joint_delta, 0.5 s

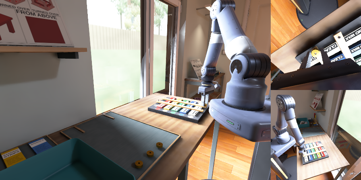R joints 90 45 119 0 17 149, 59 -303 59, 0 0 -100, 86 51 0, 33. Torso joints 577. Base. Camera 589 591 395, -7 -97 -24, -100 7 -1

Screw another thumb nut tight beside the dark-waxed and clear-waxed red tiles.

R500481502501517497500 B500500500
